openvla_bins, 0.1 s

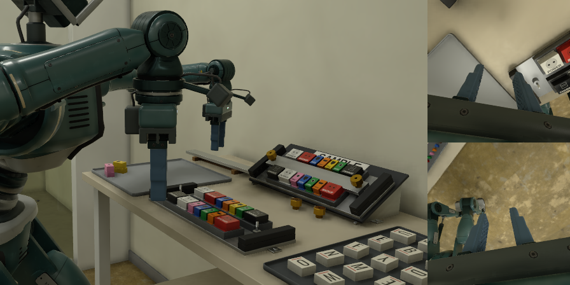R -77 62 735, -2 98 20, 7 20 -98, 34. L 11 6 1493, -4 98 20, -29 18 -94, 47. Base. Camera 435, 3 -98 -19

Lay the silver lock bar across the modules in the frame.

128 128 128 128 128 128 79 129 127 149 128 139 131 108 128 128 128
